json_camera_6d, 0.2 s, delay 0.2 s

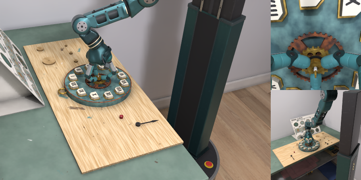R -149 -43 1454, -9 79 60, -99 -15 4, 20, tips 0 -19 135, 16 9 135, -16 9 135. Base. Camera 889, 9 -80 -60
{"arm": {"position": [-0.149, -0.043, 1.454], "rotation": [-0.123, 0.590, -0.798, -0.988, -0.149, 0.043], "gripper": 0.020, "thumb": [0.000, -0.019, 0.135], "index": [0.016, 0.009, 0.135], "middle": [-0.016, 0.009, 0.135]}, "base": [0.000, 0.000, 0.000]}

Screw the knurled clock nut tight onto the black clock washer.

{"arm": {"position": [-0.149, -0.044, 1.454], "rotation": [-0.836, 0.265, -0.480, -0.541, -0.543, 0.642], "gripper": 0.005, "thumb": [0.000, -0.011, 0.130], "index": [0.007, 0.002, 0.128], "middle": [-0.006, 0.002, 0.128]}, "base": [0.000, 0.000, 0.000]}
